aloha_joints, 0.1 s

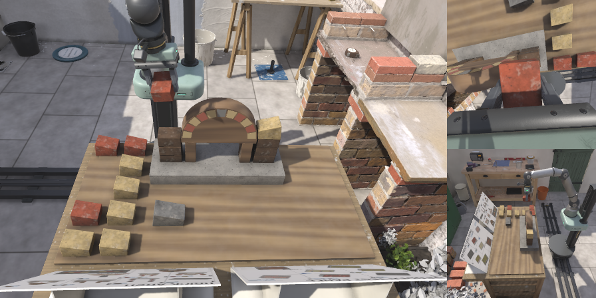R joints 11 26 26 68 -3 86 20, 591 92 356, 0 15 -99, -12 -98 -15, 56. Torso joints 497. Base. Camera 1344 181 858, -71 9 -70, 6 100 7
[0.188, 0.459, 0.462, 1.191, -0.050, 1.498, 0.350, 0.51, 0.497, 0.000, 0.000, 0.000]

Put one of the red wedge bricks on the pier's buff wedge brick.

[0.060, 0.473, 0.420, 1.153, -0.016, 1.496, 0.716, 0.42, 0.497, 0.000, 0.000, 0.000]
